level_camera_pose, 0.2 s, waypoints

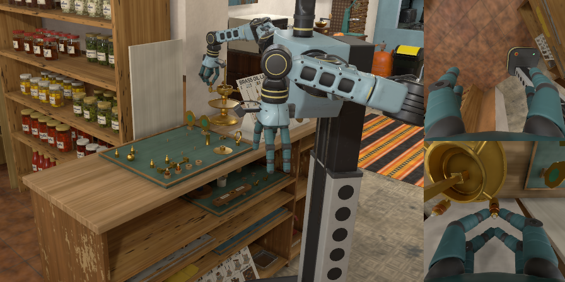R -12 546 2165, -15 98 12, -68 -2 -74, 10, tips 19 -13 129, 19 13 130, -19 5 128, -19 -4 128. L 143 416 956, 0 100 0, -16 0 99, 112, tips 19 66 131, 19 -66 131, -19 -66 131, -19 66 131. Base. Camera 751, 1 37 93, 100 -1 0
R497637791485598512432498426010t500500500i500500500m500500500r500500500 L536604489500600500484500599112t500500500i500500500m500500500r500500500 B500500500

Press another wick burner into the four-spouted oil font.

R497639791485598512432499427000t500524487i500459469m500469475r500531475
